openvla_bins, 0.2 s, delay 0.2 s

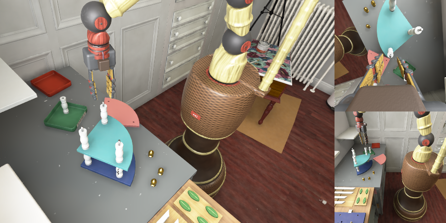R -235 -69 837, -14 70 70, -85 28 -45, 44. Base. Camera 1628, 14 -70 -70

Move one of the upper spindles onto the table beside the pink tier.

127 129 128 128 128 128 85 128 128 128
